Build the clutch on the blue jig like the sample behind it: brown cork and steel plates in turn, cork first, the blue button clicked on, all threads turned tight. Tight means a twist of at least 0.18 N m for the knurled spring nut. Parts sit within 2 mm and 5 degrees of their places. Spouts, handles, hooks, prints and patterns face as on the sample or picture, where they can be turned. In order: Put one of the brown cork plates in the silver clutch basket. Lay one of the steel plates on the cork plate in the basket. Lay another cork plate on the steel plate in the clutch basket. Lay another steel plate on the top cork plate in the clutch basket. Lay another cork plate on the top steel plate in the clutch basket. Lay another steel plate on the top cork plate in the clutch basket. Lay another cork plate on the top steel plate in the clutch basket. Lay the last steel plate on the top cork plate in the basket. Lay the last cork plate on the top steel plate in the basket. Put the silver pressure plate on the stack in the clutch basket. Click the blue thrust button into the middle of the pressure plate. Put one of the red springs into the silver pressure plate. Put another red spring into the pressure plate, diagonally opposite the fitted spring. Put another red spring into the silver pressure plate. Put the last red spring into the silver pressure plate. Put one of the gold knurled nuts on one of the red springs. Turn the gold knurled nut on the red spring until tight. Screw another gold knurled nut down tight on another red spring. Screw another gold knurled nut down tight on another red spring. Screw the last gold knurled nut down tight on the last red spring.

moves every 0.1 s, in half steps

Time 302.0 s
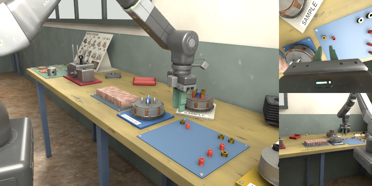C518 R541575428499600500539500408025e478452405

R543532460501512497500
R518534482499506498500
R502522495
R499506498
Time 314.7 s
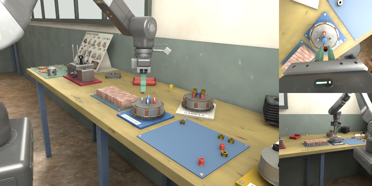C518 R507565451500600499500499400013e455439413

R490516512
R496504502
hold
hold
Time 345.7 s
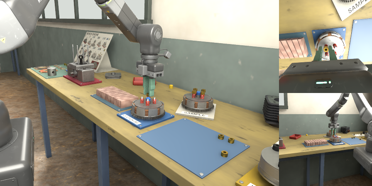C518 R512570457500600500562500422021e459446418

R496496479
R529500503
R543500528
R531500529
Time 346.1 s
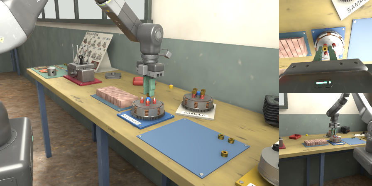C518 R515570458500600500563500422021e461448419

R500500518
R469498491
R455496469
R465496466
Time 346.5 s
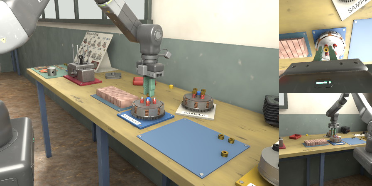C518 R513571458500600500562500422021e459446418

R495496478
R529500503
R543500528
R531500531
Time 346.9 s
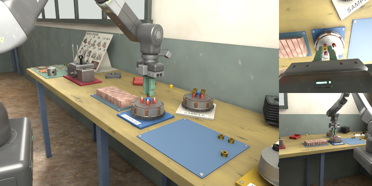C518 R515570458499600500563500422021e461448419

R500500518
R469498491
R455496469
R465496466
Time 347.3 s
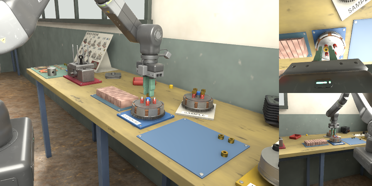C518 R513571458500600500562500422021e459446418

R495496478
R529498503
R543500528
R531500531
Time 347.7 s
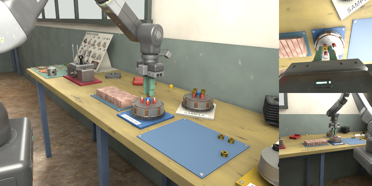C518 R515570458499600500563500422021e461448419

R500498518
R469496491
R455496469
R465496466
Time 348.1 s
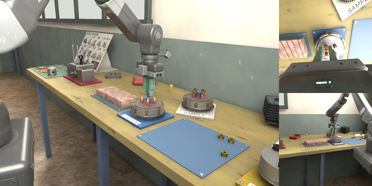C518 R512570457500600500562500422021e459446418

R495496478
R529500503
R543500528
R531500529
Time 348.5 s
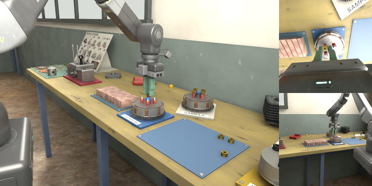C518 R515570458499600500563500422021e461448419

R500500518
R470498493
R453496470
R460496469
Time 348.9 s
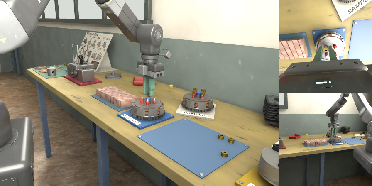C518 R512570457500600500562500422021e459446418

R485496483
R509500500
R521500510
R516500510
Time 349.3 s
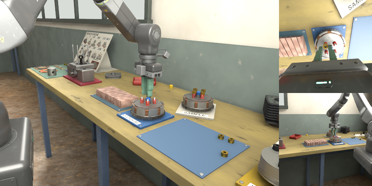C518 R512570457500600500562500422020e459446418

R506498504
hold
hold
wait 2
R499498498502500499480
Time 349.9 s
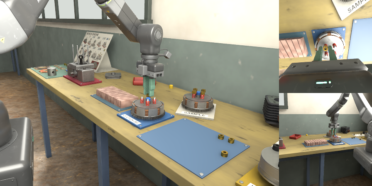C518 R513570458500600500562500422020e460447419

hold
R499498498500500500500
hold
R499498498500506500500
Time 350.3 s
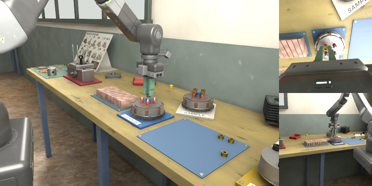C518 R513570458500600500562500422016e460447418

R499498498500540500500
R499498498500576500500
R499498498500594500500
R499498498500596500500
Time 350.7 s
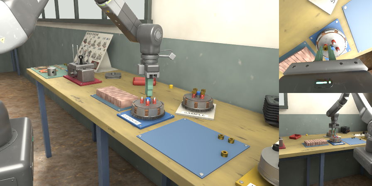C518 R513570458500600500512500401016e460447418

R499498498500596500500
R499498498500598500500
R499498498500598500500
R499498498500598500500
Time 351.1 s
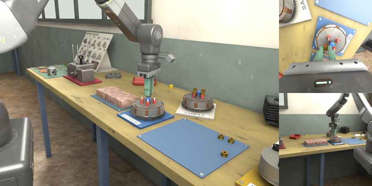C518 R513570458500600500445500417017e460447419

R499498498500598500500
R499498498500592500500
R499498498500558500500
R499498498500522500500
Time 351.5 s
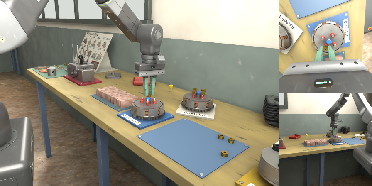C518 R513570458500600500411499454017e460447419

hold
hold
R499498498499546498500
R499498498499582498500
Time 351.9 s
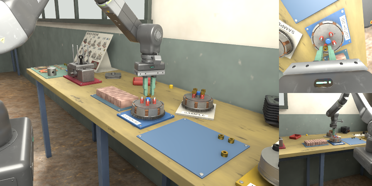C518 R513570458500600499403500475017e460447419

R499498498502562499500
R498498496502524499500
R498498496500506500500
hold
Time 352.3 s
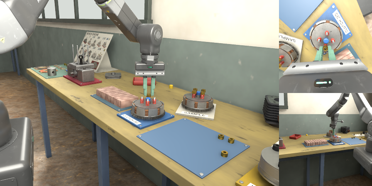C518 R513570458500600500400500494016e460447419

hold
R498498496500500500510
R498498496500500500506
hold
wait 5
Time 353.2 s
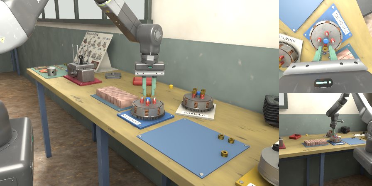C518 R513570457500600500400500494022e460447419

R503478496500498500508
R509462491500494500500
R525470474500480500500
R540494460500468500500
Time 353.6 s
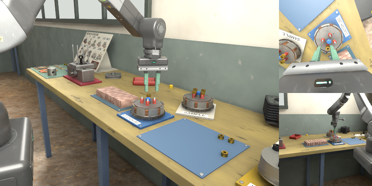C518 R517565454500600500401500484030e460444416

R550506452500462500500
R549510451500462500500
R549512451500462500500
R550512452500460500500
